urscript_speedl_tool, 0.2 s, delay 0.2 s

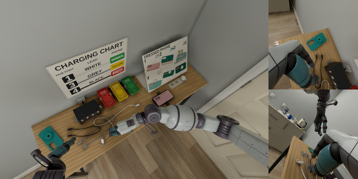R -41 831 190, -55 83 -8, -76 -54 -36, 9, tips 21 37 154, 23 78 155, 9 54 93. L -248 735 121, 30 57 77, 70 -67 23, 12, tips 21 -35 153, 23 -81 155, 9 -54 92. Base. Camera 926, 8 86 51, 100 -9 0

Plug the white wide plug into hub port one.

speedl(in_tool([-0.135, -0.008, -0.098, -0.30, 0.04, 0.13]), a=5) # right
rq_move(236) # right
set_thumb([0.000, 0.000, 0.000]) # right
set_index([0.000, 0.000, 0.000]) # right
set_middle([0.000, 0.000, 0.000]) # right
speedl(in_tool([-0.136, 0.019, 0.093, 0.25, -0.12, 0.34]), a=5) # left
rq_move(230) # left
set_thumb([0.000, 0.000, 0.000]) # left
set_index([0.000, 0.000, 0.000]) # left
set_middle([0.000, 0.000, 0.000]) # left
set_base([0.000, 0.000, 0.00])
